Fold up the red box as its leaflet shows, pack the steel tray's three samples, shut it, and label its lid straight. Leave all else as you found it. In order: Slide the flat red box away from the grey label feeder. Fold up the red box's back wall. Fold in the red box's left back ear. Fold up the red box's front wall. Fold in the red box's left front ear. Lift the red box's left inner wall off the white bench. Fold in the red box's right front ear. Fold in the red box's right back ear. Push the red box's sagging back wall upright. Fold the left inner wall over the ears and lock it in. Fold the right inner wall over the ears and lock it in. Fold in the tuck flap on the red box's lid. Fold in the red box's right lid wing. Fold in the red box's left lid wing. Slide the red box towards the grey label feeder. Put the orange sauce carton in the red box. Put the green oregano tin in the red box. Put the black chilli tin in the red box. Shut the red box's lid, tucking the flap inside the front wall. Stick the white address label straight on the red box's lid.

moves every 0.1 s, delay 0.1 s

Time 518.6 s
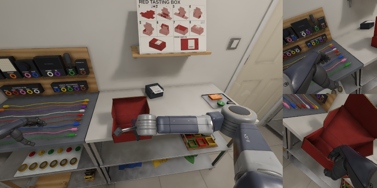C536 R493630342500600500472500596036t515522624i521572625m504572625r488573622l473575609e580575317 L378615332533592521506520402080t515500625i521406625m504406625r487406622l473406607e392617240 E493536

R503498498 L502498498
hold
hold
hold
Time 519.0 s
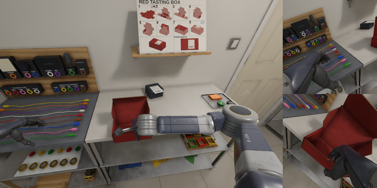C536 R493630341500600500472500596036t515522624i521572625m504572625r488573622l473575609e580575317 L378615332534592521506520402080t515500625i521406625m504406625r487406622l473406607e392617240 E493536

Rt500506500i500495500m500495500r500495500l500496500
hold
Rt500506500i500495500m500495500r500495500l500496500
Rt500505500i500495500m500495500r500495500l500495500
Rt500504500i500495500m500495500r500495500l500495500
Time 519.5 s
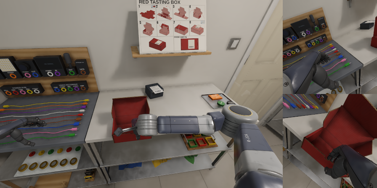C536 R493630341500600500472500596022t515529624i521566625m504566625r488566622l473569610e580575317 L378615332534592521506520402080t515500625i521406625m504406625r487406622l473406607e392617240 E493536

Rt500504500i500495500m500495500r500495500l500495500
Rt500504500i500495500m500495500r500495500l500495500
Rt500504500i500495500m500495500r500495500l500494500
Rt500504500i500495500m500495500r500495500l500494500
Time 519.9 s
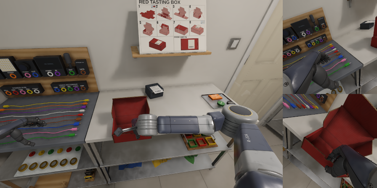C536 R493630341500600500472500596012t515533624i521560626m504560625r488561622l473563610e580575317 L378615332534592521506520402080t515500625i521406625m504406625r487406622l473406607e392617240 E493536

Rt500505500i500495500m500495500r500495500l500494500
Rt500505500i500495500m500495500r500495500l500494500
Rt500505500i500494500m500495500r500494500l500494500
Rt500505500i500494500m500495500r500495500
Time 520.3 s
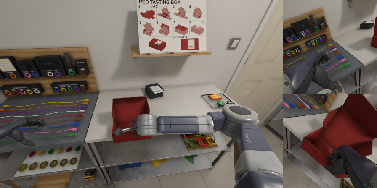C536 R493630341500600500472500596002t515538625i521555626m504554625r488554622l473556610e580575317 L378615332534592521506520402080t515500625i521406625m504406625r487406622l473406607e392617240 E493536

Rt500502499i500498499m500500499r500494500l500495500
Rt501511496i499494497m500499499
Rt502519492i499490495m500497498
R502500502t503525489i499489494m500495497
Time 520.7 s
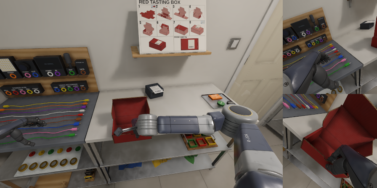C536 R493630342500600500472500596000t515538624i521552626m504552625r487549622l473551610e580575317 L378615332534592521506520402080t515500625i521406625m504406625r487406622l473406607e392617240 E493536

R505499515500499500500t503523490m500496498r501497498
R508499528500498500500t502523490i499486494m500495498r501495498l500498500
R510500533500498500500t502522491e508497497
R510499533501498500500r500497499e506495498
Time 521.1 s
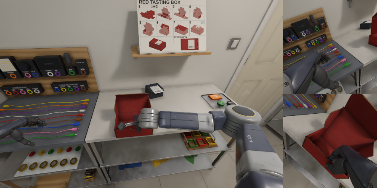C536 R496630352500600500470500595000t515540624i520554626m504552624r488548622l473549610e582574316 L378615332534592521506520402080t515500625i521406625m504406625r487406622l473406607e392617240 E493536

R510499533501497500500e503496499
R508499529
R505499517500499501500
hold
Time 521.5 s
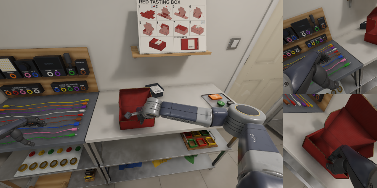C536 R499630364500600500467500594000t515540624i520554626m504551625r487548622l473549610e583573315 L378615332534592521506520402080t515500625i521406625m504406625r487406622l473406607e392617240 E493536

hold
hold
hold
hold
R501500498
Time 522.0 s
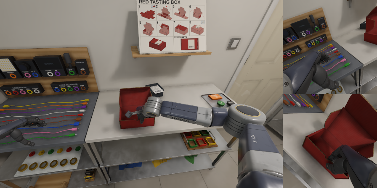C536 R499630364500600500467500594000t515540624i520554626m504551625r487548622l473549610e584573315 L378615332534592521506520402080t515500625i521406625m504406625r487406622l473406607e392617240 E493536

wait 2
Rt501521492r501497498
Rt500510497i500493498m500498499r500498499
Rt500499500i500501500m500501500r500501500
Rt500498500i500502500m500502500r500502500l500502500
Rt500497500i500503500m500503500r500503500l500504500
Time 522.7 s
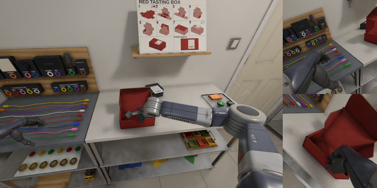C536 R499630364500600500467500594000t515539625i520555626m504552625r487549622l473549610e584574315 L378615332534592521506520402080t515500625i521406625m504406625r487406622l473406607e392617240 E493536

Rt500497500i500504500m500504500r500504500l500505500
Rt500492500i500509500m500509501r500509500l500512500
Rt500488500i500512499m500514501r500520501l499517500
Rr500517500l500513500
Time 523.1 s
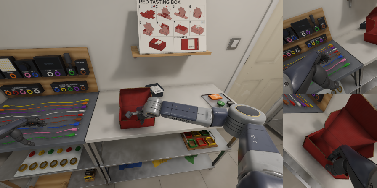C536 R499630364500600500467500594012t515533625i520562626m504559625r487556622l473558610e584574315 L378615332534592521506520402080t515500625i521406625m504406625r487406622l473406607e392617240 E493536

Rt500493500r500510500
Ri501502500m500503500r500503499l500505500
hold
hold
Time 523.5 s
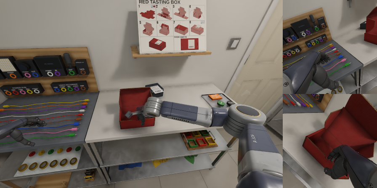C536 R499630364500600500467500594029t515525625i521569625m504569626r487569622l473569610e584574315 L378615332534592521506520402080t515500625i521406625m504406625r487406622l473406607e392617240 E493536

hold
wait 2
R501499499
R500489499
R499474499
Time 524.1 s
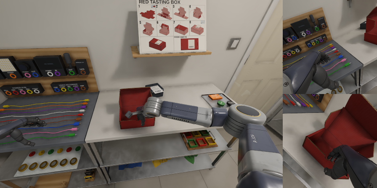C536 R498628364500600500467500594030t515524625i521569625m504569626r487570621l473571610e584573315 L378615332534592521506520402080t515500625i521406625m504406625r487406622l473406607e392617240 E493536

R504469500500501500500e501482501
R514472501500503500500
R529481503501505500500
R544494504501507500500
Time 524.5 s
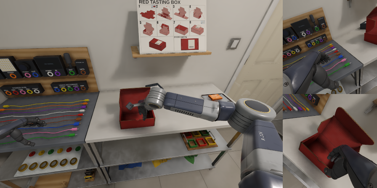C536 R505617365500600501471499596030t515524625i521569625m504569626r487570621l473571610e588567313 L378615332534592521506520402080t515500625i521406625m504406625r487406622l473406607e393617240 E493536

R552500506500509500500e531501479
R552500506500509501500e530500477
R537500504501507500500e521500483
R516500501e507499494
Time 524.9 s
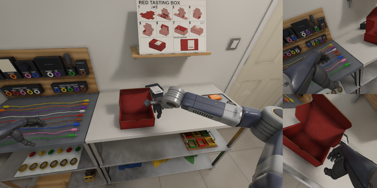C536 R525618367499600502483498599030t515524625i521569625m504569626r487570621l473571610e600568304 L378615332533592521506520402080t515500625i521406625m504406625r487406622l473406607e392617240 E493536

hold
hold
hold
hold
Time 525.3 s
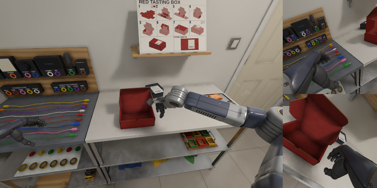C536 R525617368500600502484498599030t515524625i521569625m504569626r487570621l473571610e601567304 L378615332534592521506520402080t515500625i521406625m504406625r487406622l473406607e392617240 E493536

R501499499
R500494499e500496500 L501494499e500495501
R500486499e500488500 L501486499e500487501
R501479499e500481500 L501479499e499480501
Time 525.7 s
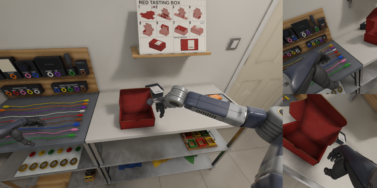C536 R525616368500600502484498599030t515524625i521569625m504569626r487570621l473571610e601567304 L378614332534592521506520402080t515500625i521406625m504406625r487406622l473406607e392617240 E493536

R501475499e500478500 L501474499e498477501
R501475499e499478501 L500474499e498477502
R501479499e499480501 L500478499e499479501
R500481499e499481501 L501481499e500480501
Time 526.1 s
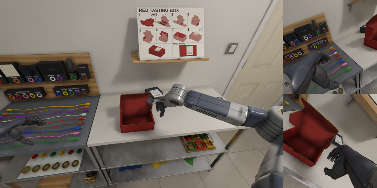C536 R525615368500600502484498599030t515524625i521569625m504569626r487570621l473571610e601566304 L378613332533592521506520402080t515500625i521406625m504406625r487406622l473406607e391616241 E493536

R500480499e499481500 L501480499e500480501
R501484499e500482500 L501483499e502482500
R501491499e500488500 L501491499e503488499
hold
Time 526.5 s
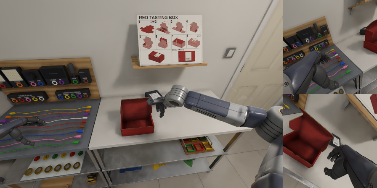C535 R525617368500600502484498599030t515524625i521569625m504569626r487570621l473571610e601567304 L378615332533592521506520402080t515500625i521406625m504406625r487406622l473406607e392617240 E493536

hold
hold
hold
hold
B502496500
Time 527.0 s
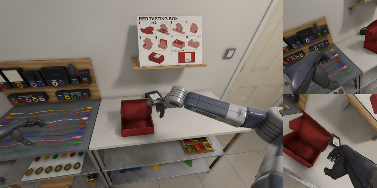C536 R525617368500600502484498599030t515524625i521569625m504569626r487570621l473571610e601567304 L378615332534592521506520402080t515500625i521406625m504406625r487406622l473406607e392617240 E493536

B506487500
B511475501
B516465501
B521456501
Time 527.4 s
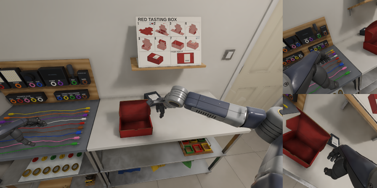C535 R526617368501600502484498599030t515524625i521569625m504569626r487570621l473571610e605567306 L379615332534592521506521402080t515500625i521406625m504406625r487406622l473406607e397617243 E493536

B524449501
B525445501
L499499498 B525444501
B525445501
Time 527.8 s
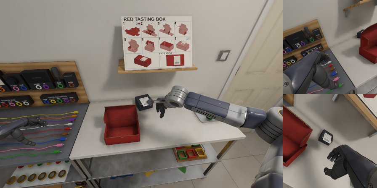C536 R525617368500600502484498599030t515524625i521569625m504569626r487570621l473571610e601567304 L378615332533592521506520402080t515500625i521406625m504406625r487406622l473406607e392617240 E493536

B524449501
B521455501
B517462501
B513471501
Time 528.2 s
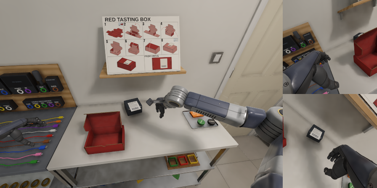C536 R525617367500600502484498599030t515524625i521569625m504569626r487570621l473571610e601567304 L378615331533592521506520402080t515500625i521406625m504406625r487406622l473406607e393617240 E493536

B508483500
hold
hold
hold
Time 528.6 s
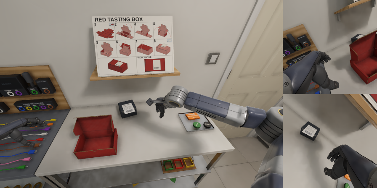C536 R525617367500600502484498599030t515524625i521569625m504569626r487570621l473571610e600567304 L378615331533592521506520402080t515500625i521406625m504406625r487406622l473406607e392617240 E493536

R500500499
hold
hold
hold
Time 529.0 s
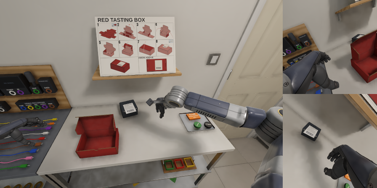C536 R525617368500600502484498599030t515524625i521569625m504569626r487570621l473571610e601567304 L378615332534592521506520402080t515500625i521406625m504406625r487406622l473406607e392617240 E493536

hold
hold
hold
R520507508t500496500i500504500m500504500r500504500l500505500
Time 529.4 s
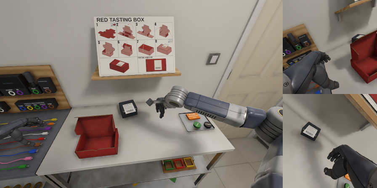C536 R525617368500600502484498599030t515524625i521569625m504569626r487570621l473571610e601567304 L378615332534592521506520402080t515500625i521406625m504406625r487406622l473406607e392617240 E493536

R540515516t500487500i500512500m500512500r501512500l500511499
R549517519t500481500i500519500m500518500r501514501l500519499e518510480
R548517519m500515500r500514500e515508482
R546517519501501500500r500509500e512510484
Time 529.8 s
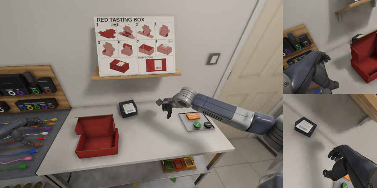C536 R542623375500600502484498599058t515510625i521584626m504583626r488582622l472587609e608572296 L378615332533592521506520402080t515500625i521406625m504406625r487406622l473406607e392617240 E493536

R545517519e508511488
R545516519e506509490
R546516518501500500500r500501500e504510492
R546516518e502511494
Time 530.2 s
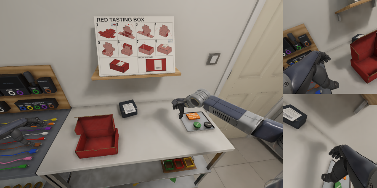C536 R562631384500600502484498599069t515505625i521589625m504588626r488589622l472591609e611576291 L378615332534592521506520402080t515500625i521406625m504406625r487406622l473406607e392617240 E493536

R545517518e499511498
R545516519e496512501
R545516519501500500500e493513505
R545516519e490512509
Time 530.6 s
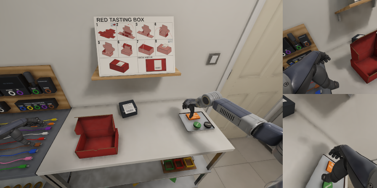C536 R582639393499600503484497599069t515505625i521589625m504588626r488589622l472591609e609581291 L378615332533592521506520402080t515500625i521406625m504406625r487406622l473406607e392617240 E493536

R542515517
R526509510
hold
R501499499
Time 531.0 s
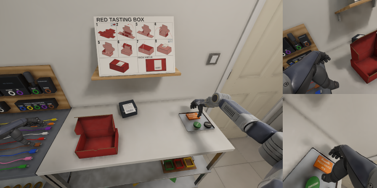C536 R596644399499600503484497599069t515505625i521589625m504588626r488589622l472591609e606584294 L378615332533592521506520402080t515500625i521406625m504406625r487406622l473406607e392617240 E493536

hold
hold
R500499499500501500500
hold
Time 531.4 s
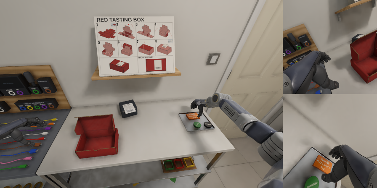C536 R596644399500600503485497599069t515505625i521589625m504588626r488589622l472591609e606584294 L378615332533592521506520402080t515500625i521406625m504406625r487406622l473406607e392617240 E493536

R498509501500499500500
R495527506500498500500
R495536507
R498532502
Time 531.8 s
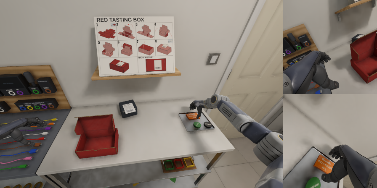C536 R595652401499600503483497599069t515505625i521589625m504588626r488589622l472591609e601590298 L378615332533592521506520402080t515500625i521406625m504406625r487406622l473406607e392617240 E493536

R500521498
R500508498501500500500
hold
hold
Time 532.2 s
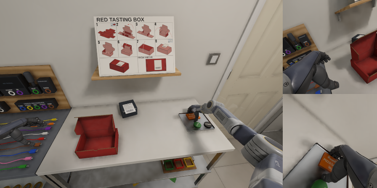C536 R595659401499600504483496599068t515505625i521589625m504588626r488589622l472591609e599593298 L378615332533592521506520402080t515500625i521406625m504406625r487406622l473406607e392617240 E493536

hold
Rt500508500i500492500m500492500r500492500l500492501
Rt500512500i500488500m500488500r500488500l500488501
Ri500488500m500488500r500488500l500488500
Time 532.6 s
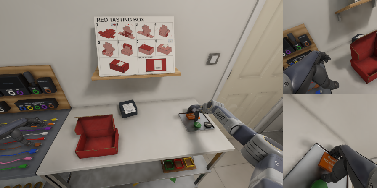C536 R595659401499600503483497599063t515506625i521585626m504585626r488585622l473586610e599592298 L378615332534592521506520402080t515500625i521406625m504406625r487406622l473406607e392617240 E493536

Rt500510500i500495500m500504500r500495500l500497499
Rt500501500i499500500m500500499r500495500l500496500
Rt500506499i500498499m501498499r500499500
Rt500511499i500495499m501493499
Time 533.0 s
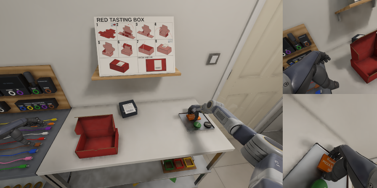C536 R595659401499600503483497599054t515511625i521579626m504581625r487578622l473578609e599592298 L378615332533592521506520402080t515500625i521406625m504406625r487406622l473406607e392617240 E493536

Rt500514498i500494499r500498499
R501490499t500515499i500493500m500495500l500498500
R501471500l500497500e509485499
R493461495i500492499m500495499r500498500e516478494
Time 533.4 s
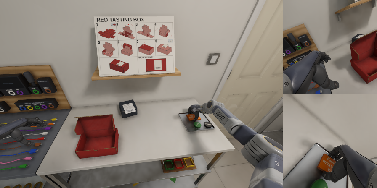C536 R595656401499600503483497599050t515512624i521578625m504578625r487578622l473575610e601590297 L378615332533592521506520402080t515500625i521406625m504406625r487406622l473406607e392617240 E493536

R476467485e519482488
R463477477e517488486
R456483474e513488489
R453486473e510488491
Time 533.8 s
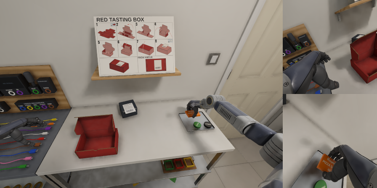C536 R581643393500600504483496599050t515512625i521577625m504577625r487577622l473573610e609583291 L378615332533592521506520402080t515500625i521406625m504406625r487406622l473406607e392617240 E493536

R452488473e506489496
R452488473
R452490472
R452493472
